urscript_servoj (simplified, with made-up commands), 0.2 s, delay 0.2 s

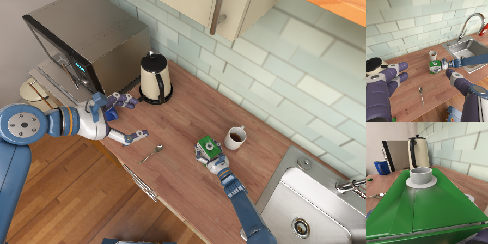R joints 143 42 97 94 -39 -62, 709 -320 1005, 85 49 -17, 50 -86 1, 40, tips 0 -37 144, 12 19 146, -12 22 146. L joints 160 -14 45 56 -72 38, 609 -85 1372, 42 -73 -54, -88 -47 -7, 75, tips 0 46 145, 12 -45 147, -12 -46 146. Torso joints 614. Camera 355 -190 1830, 49 -3 -87, 6 -100 6
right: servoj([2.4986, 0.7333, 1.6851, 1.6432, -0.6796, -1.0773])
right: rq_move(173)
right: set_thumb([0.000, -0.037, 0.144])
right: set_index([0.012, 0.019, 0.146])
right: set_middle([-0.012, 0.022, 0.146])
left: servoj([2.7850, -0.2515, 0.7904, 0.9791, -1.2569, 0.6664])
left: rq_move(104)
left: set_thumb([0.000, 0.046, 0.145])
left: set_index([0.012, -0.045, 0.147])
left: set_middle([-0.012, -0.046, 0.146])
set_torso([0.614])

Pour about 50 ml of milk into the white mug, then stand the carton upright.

right: servoj([2.5059, 0.7379, 1.6731, 1.5901, -0.6800, -1.0507])
right: rq_move(203)
right: set_thumb([0.000, -0.016, 0.140])
right: set_index([0.012, 0.000, 0.139])
right: set_middle([-0.012, 0.001, 0.139])
left: set_thumb([0.000, 0.047, 0.145])
left: set_index([0.012, -0.046, 0.147])
left: set_middle([-0.012, -0.045, 0.146])
